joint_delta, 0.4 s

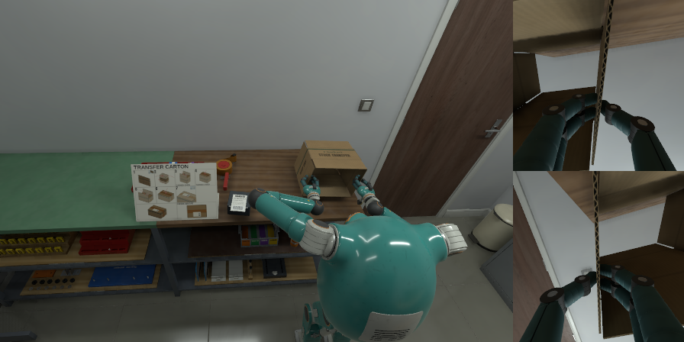R joints 31 32 -41 125 -33 -70 -15, 532 -139 156, 100 -2 -7, 3 98 20, 0, tips 0 -8 145, 12 7 146, -12 7 146. L joints 71 55 -87 126 -22 -87 5, 539 145 157, 100 -2 -7, 4 98 18, 0, tips 0 7 145, 12 -8 146, -12 -9 147. Torso joints 481. Base. Camera -530 503 1135, 75 -5 -66, -3 -100 4

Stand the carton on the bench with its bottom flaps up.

R606515536540698355336500t500519490i500485493m500486493 L551545591546713524517500t500480489i500514494m500518491 B500500500
